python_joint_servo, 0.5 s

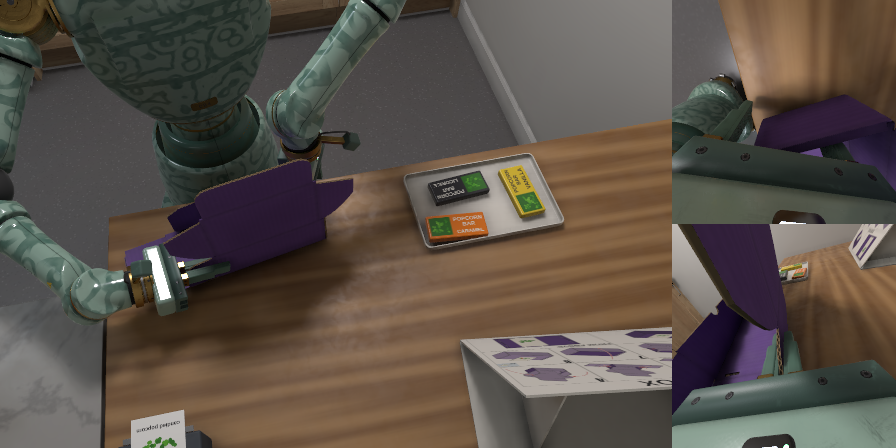R joints 65 38 -59 77 -63 68 -105, 584 -83 46, 1 97 -24, 100 -1 0, 3. L joints 131 21 -131 109 -97 65 -64, 502 120 33, 8 4 -100, 83 -55 4, 84. Torso joints 192. Base. Camera 1046 -54 876, -47 19 -86, 40 92 -2
right.servo_j([1.137, 0.657, -1.032, 1.337, -1.104, 1.195, -1.827])
right.gripper.move(0.003)
left.servo_j([2.294, 0.362, -2.293, 1.905, -1.695, 1.136, -1.115])
left.gripper.move(0.084)
torso.move(0.192)
base.move(0.000, 0.000, 0.000)

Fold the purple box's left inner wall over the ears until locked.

right.servo_j([1.144, 0.661, -1.035, 1.333, -1.115, 1.216, -1.835])
right.gripper.move(0.000)
left.servo_j([2.293, 0.387, -2.353, 2.107, -2.379, 1.125, -1.367])
left.gripper.move(0.052)
